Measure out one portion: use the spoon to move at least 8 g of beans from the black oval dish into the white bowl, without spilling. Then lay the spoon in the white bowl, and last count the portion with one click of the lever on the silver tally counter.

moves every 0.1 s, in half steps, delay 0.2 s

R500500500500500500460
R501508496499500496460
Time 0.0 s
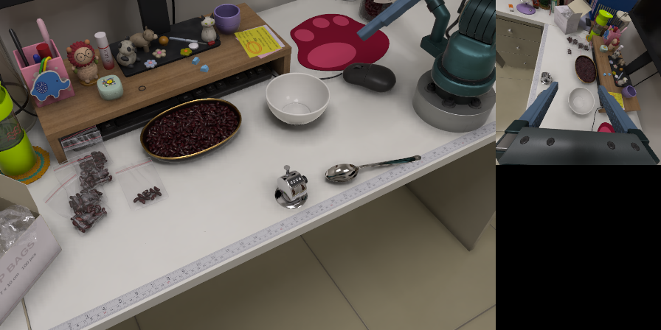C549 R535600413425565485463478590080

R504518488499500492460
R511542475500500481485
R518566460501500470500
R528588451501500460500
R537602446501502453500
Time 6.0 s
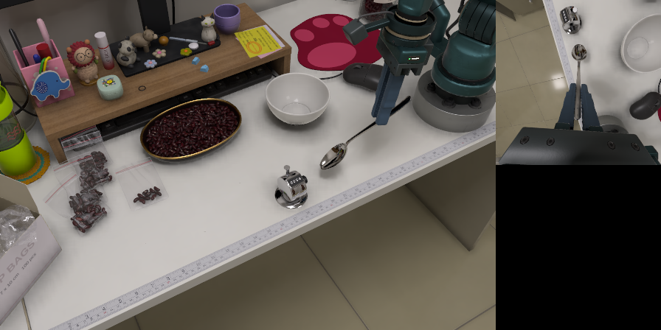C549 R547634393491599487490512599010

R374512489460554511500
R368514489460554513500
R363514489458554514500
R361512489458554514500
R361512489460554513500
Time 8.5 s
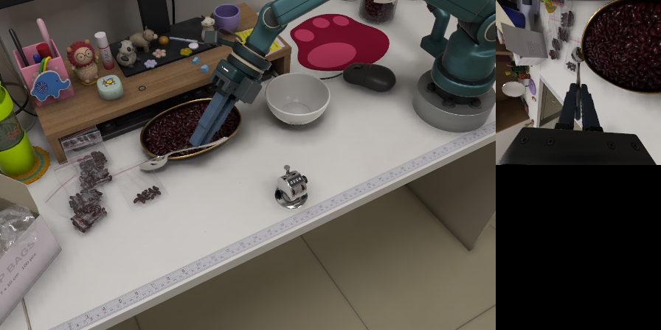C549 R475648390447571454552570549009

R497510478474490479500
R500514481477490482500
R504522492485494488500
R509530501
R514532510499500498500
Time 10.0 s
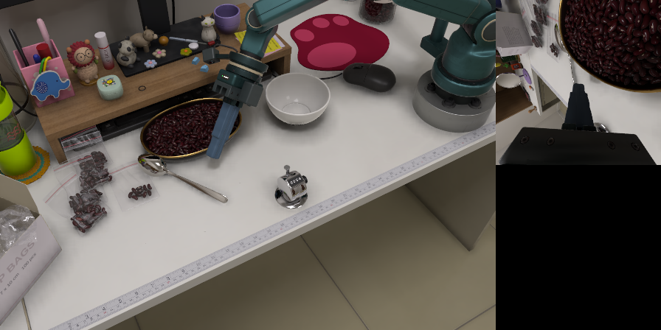C549 R481656391463572442558567546000

R497502491521498506500
R496502487530496507500
R493502485537496509500
R492502482540498512500
R491502480540498512500
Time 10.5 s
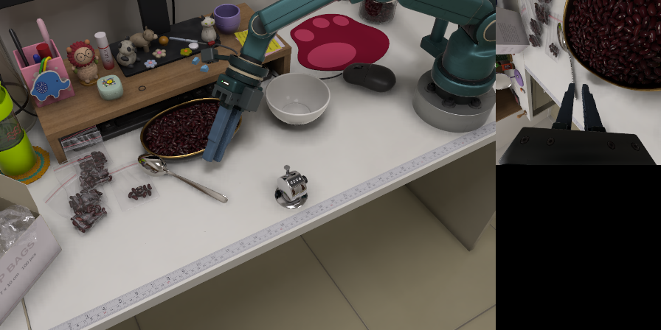C549 R480657389461580454555560558014

R490506476540496512500
R489512474537496511500
R491516472535496509500
R492514477526498508500
R492508484517500507500
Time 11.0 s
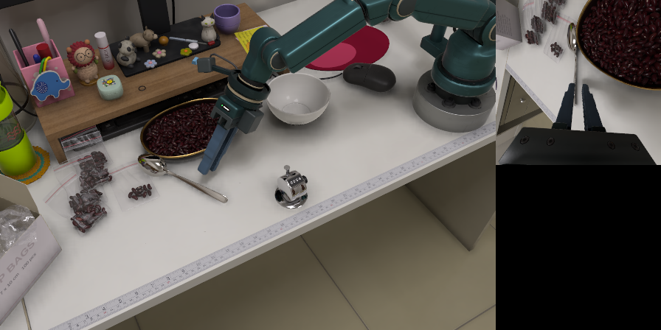C549 R478659384455587478549544575014

R495504491509500503500
hold
R500502500
hold
hold
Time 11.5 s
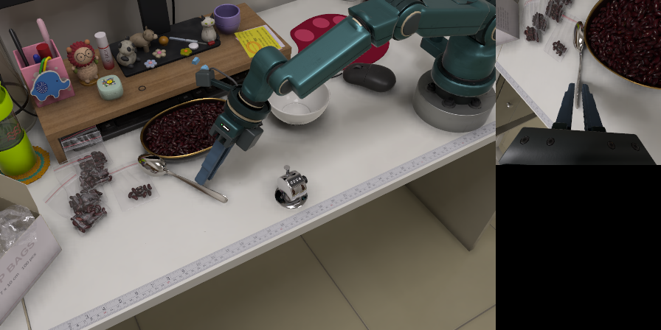C549 R477660382453587485548539579014

hold
R495508497
R490516495
R490520495
R492518496
R495512497
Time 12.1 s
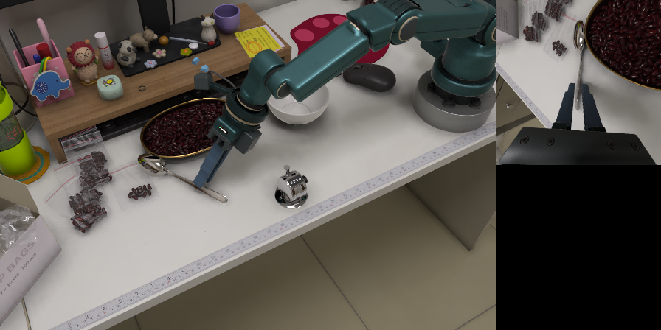C549 R476662381453587485548539579014

R496506499
hold
R498504501501500502500
hold
hold
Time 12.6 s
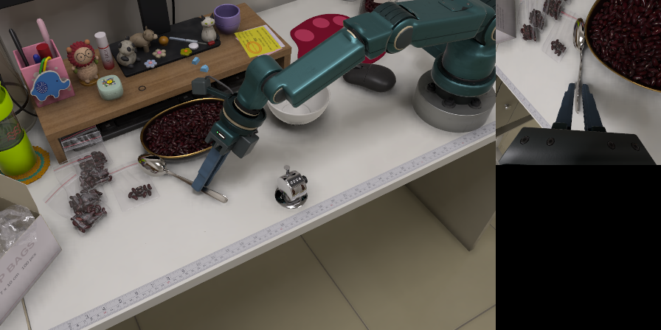C549 R476663381453587485548539579014

hold
R497504499500500500486
hold
hold
hold
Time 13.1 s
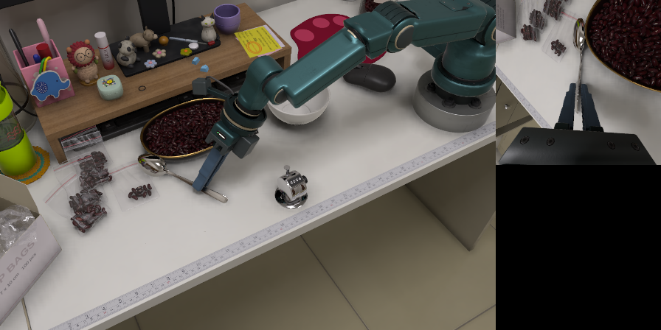C549 R475663381453587485547539579003

hold
hold
hold
R503504503
R505498503
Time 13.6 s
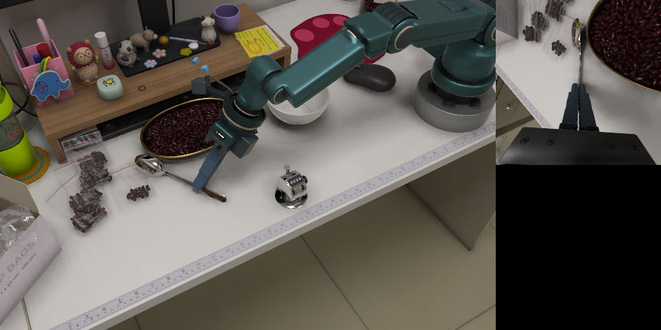C549 R475663381453587485547540579002

R509488503
R514480504
R522472508504496499500
R532468515509490497500
R551468527516482492500
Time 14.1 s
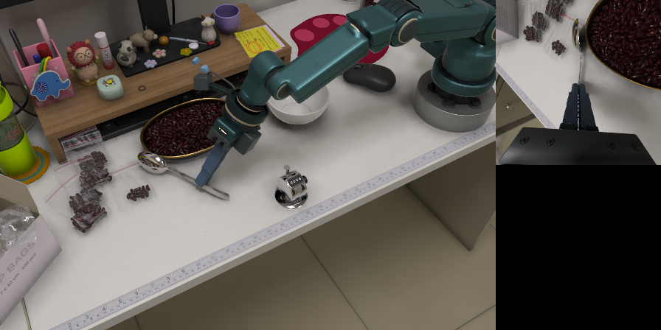C549 R477660382453587485547539579002

R565470537524476490500
R576474544528472489500
R579476547532470487500
R577480546534472489500
R573484541536476488500
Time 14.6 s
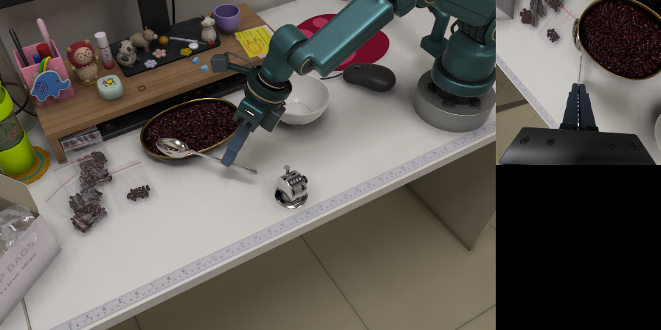C549 R491653389461592493534521592002

R563496530539480489500
R555504520540486493500
R549510513542488494500
R546512510543490496500
R545514508545492496500
